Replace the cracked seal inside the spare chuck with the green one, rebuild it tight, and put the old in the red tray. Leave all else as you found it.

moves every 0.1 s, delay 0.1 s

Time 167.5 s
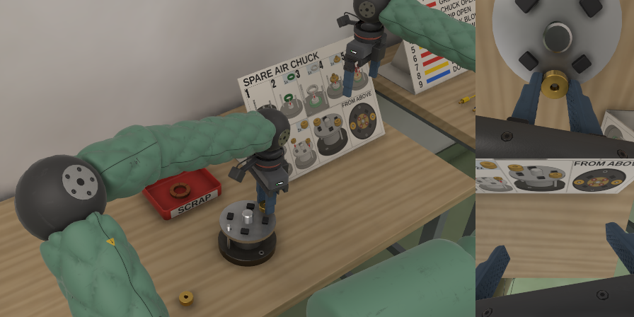C539 R572691552500600500567500574110e673668484 L510726480500600500458500591029e435631386

L500498499500552500500e480534514
L500498499500556499500e480535514
L500498499500557499500
L500498499500557500500e484536514
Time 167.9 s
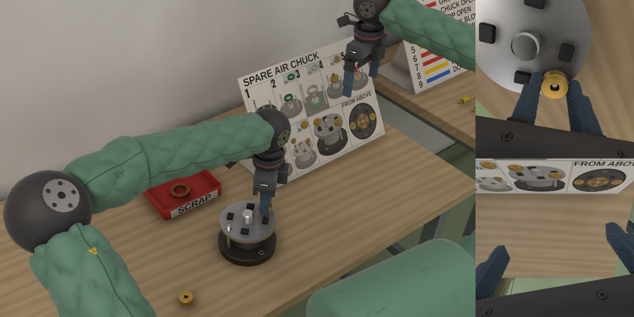C539 R572691552500600500567500574110e673668484 L510726480500600500528500596029e427641389

L500498499500559500500
L500498499500559499500e488534513
L500498499500558499500
L500498499500556500500e492531512
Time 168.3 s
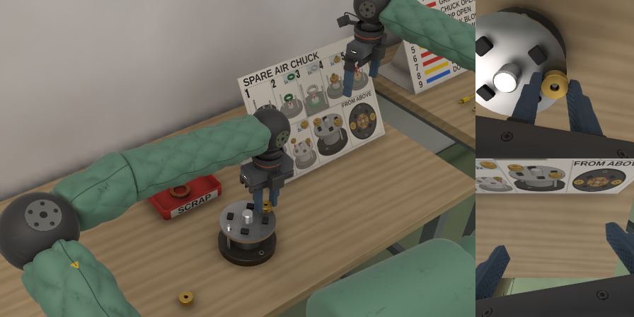C539 R572691552500600500567500574110e673668484 L510726480500600500591500541029e420655392

L500498499500557500500
L500498499500557499500e495529511
L500498499500558499500
L500498499500556499500e497527510
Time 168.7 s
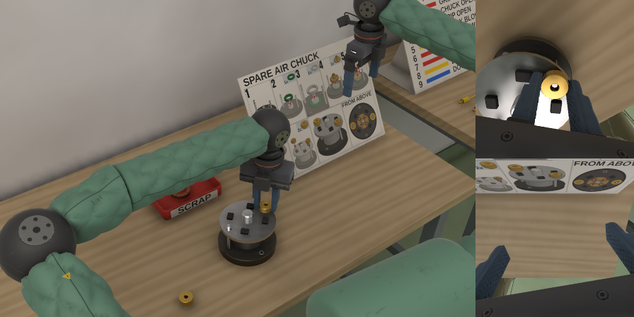C539 R572691552500600500567500574110e673668484 L510726480500600500591500458029e416666396

L500498499500557499500
L500498499500556500500e499525510
L500498499500556500500
L500498499500555499500e500523509
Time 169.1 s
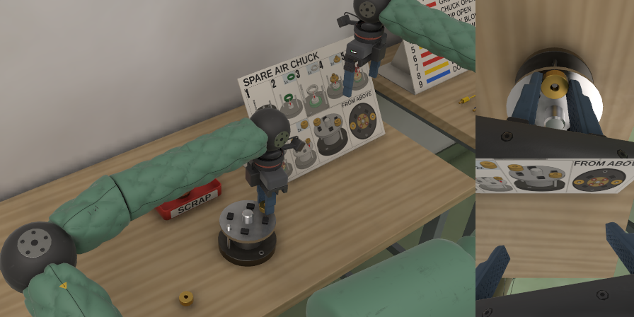C539 R572691552500600500567500574110e673668484 L510726480500600500528500404029e414676398

L500498499500554499500
L500498499500554500500e502519508
L500498499500555500500
L500498499500554500500e502517507
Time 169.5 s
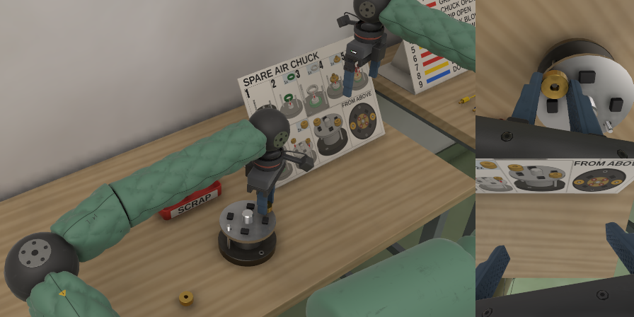C539 R572691552500600500567500574110e673668484 L510727480500600500448500414029e413684400

L500498499500547500500
L500498499500540500500
L500498499500525500500
L500498499501510500500
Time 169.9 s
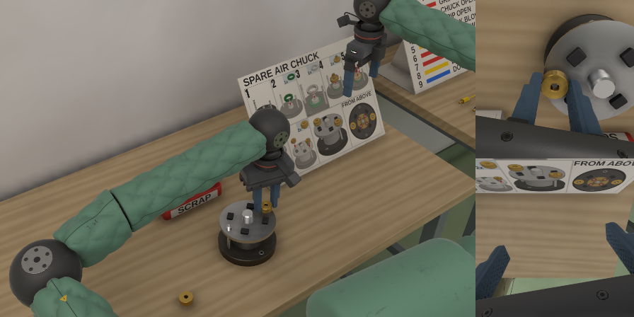C539 R572691552500600500567500574110e673668484 L510727480500600499405500469029e413690402

hold
L500498499500500500500
hold
L500498499500500500513
hold
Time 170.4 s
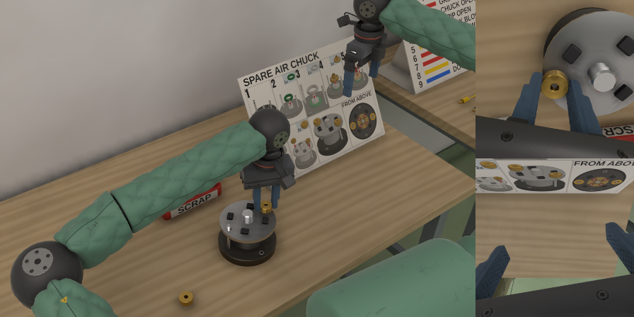C539 R572691552500600500567500574110e673668484 L510727480500600500402500478029e413691402

hold
hold
hold
L501494498
L500488498
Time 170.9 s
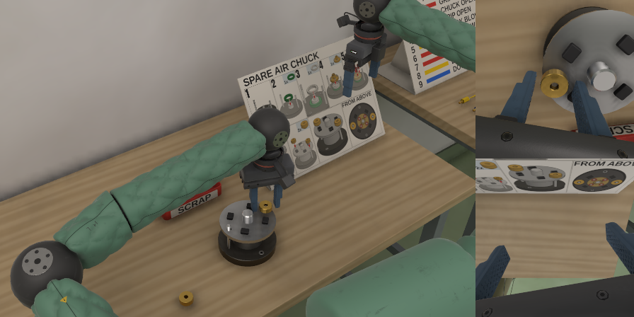C539 R572691552500600500567500574110e674668484 L510726480500600500402500478042e413691402

L499481497500493500500e503489500
L496477494501483500500e502483497
L488479485501473500500e492485488
L477486473500465500500e480490477
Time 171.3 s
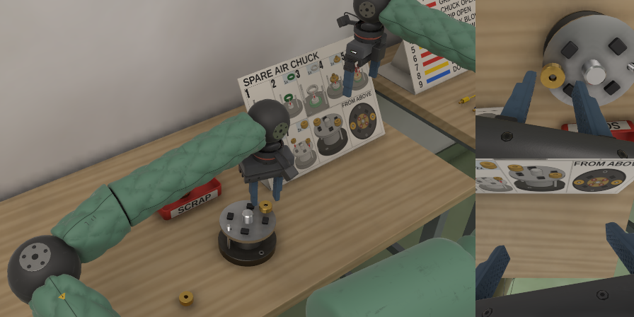C539 R572691552500600500567500574110e674668484 L509720479500600500406500466042e413685401

L469493465500459500500e473490468
L466499462500455500500e471491463
L467503461500455500500e472493462
L466506460499454500500e472493459
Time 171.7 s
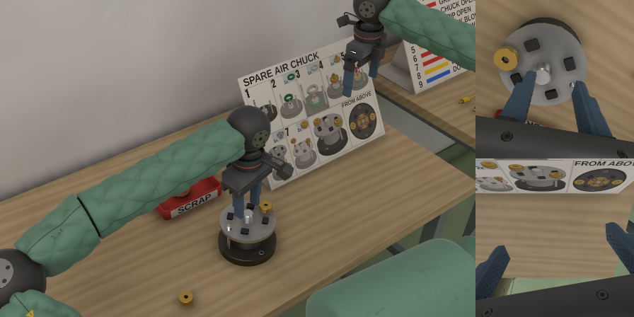C539 R572691552500600500567500574110e673668484 L497717466500600501441500420042e401680386

L467510461499454500500e473496458
L466512461500453500500e475496456
L467516462500453500500e477497455
L469518464500455500500e480500458
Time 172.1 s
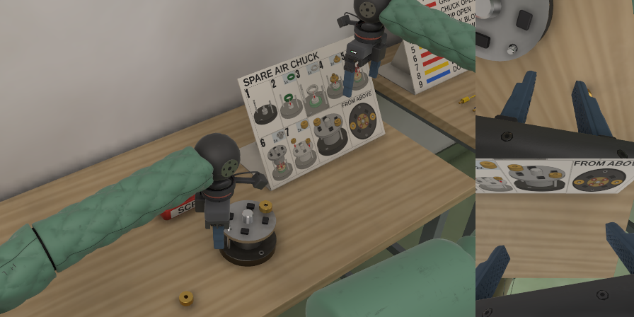C539 R572691552500600500567500574110e674669484 L481722448500600501515501401042e386676361

L471523467499456500500e482504462
L476525472499459500500e485505468
L483526479500465500500e490505477
L489523487500473500500
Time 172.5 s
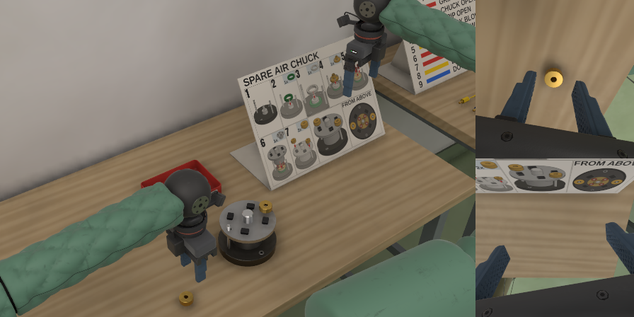C539 R572691552500600500567500574110e674669484 L470731436500600500567500426042e380676347

L494517493500480500500
L498510496500488500500
L500505498500494500500
hold
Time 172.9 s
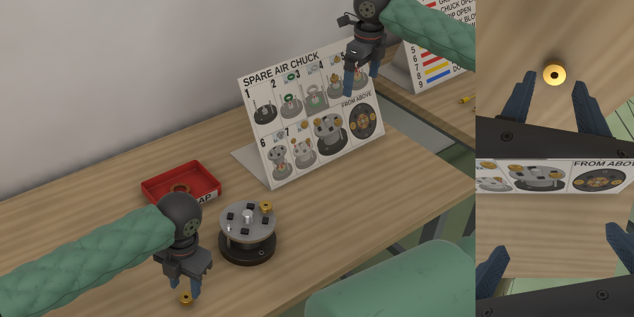C539 R572691552500600500567500574110e674669484 L467740432500600500587500450042e378678343

hold
hold
hold
L500504499
L500510499
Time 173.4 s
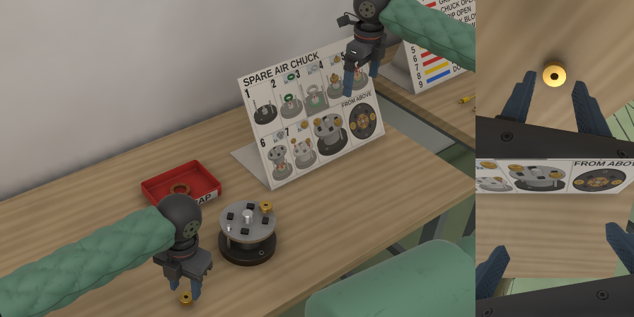C539 R572691552500600500567500574110e674669484 L467741432500600500588500452042e378678343

L500513499
L500512499
L500508498
L500505498
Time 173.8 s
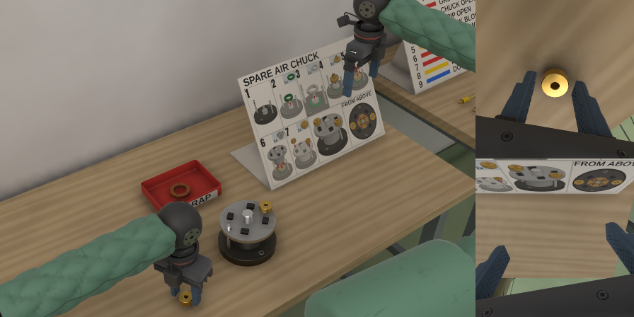C539 R572691552500600500567500574110e674669484 L466746433500600500588500452042e378682344

hold
hold
L501499499500500500477
hold
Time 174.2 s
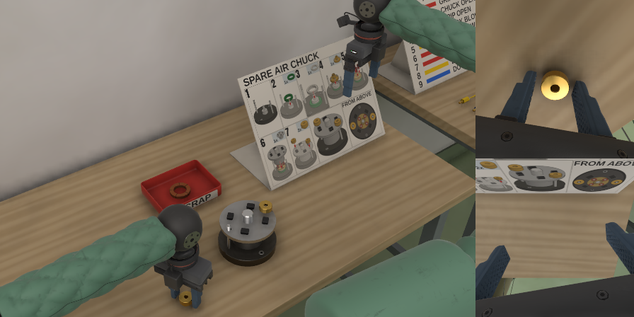C539 R572691552500600500567500574110e674669484 L466747432500600500588500452042e377682344

hold
hold
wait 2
L500493499500492500500e502494502
L501485500500482500500e504487502
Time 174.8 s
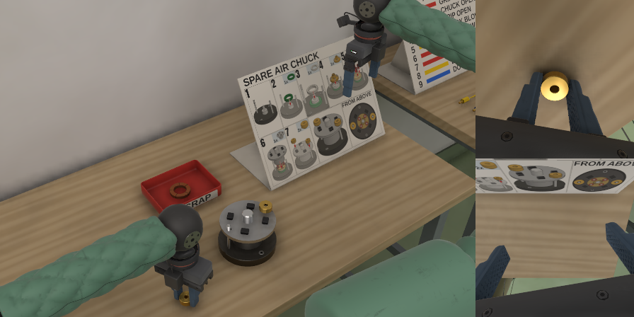C539 R572691552500600500567500574110e674669484 L467747433500600500588500452029e378682344

L504475505500468500500e508479506
L508468510500456500500e512472510
L512466517501450500500e517467516
L514469520501449500500e520467519
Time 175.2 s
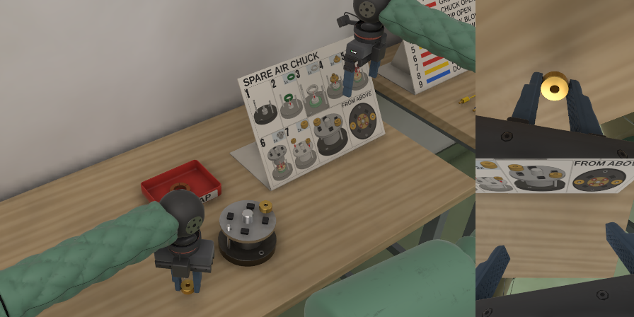C539 R572691552500600500567500574110e674669484 L468738435500600499600500496029e381672345

L516473523500448500500e523467523
L518476526500448500500e526467525
L520479528500447500500e529467527
L520483528501448500500e530470526
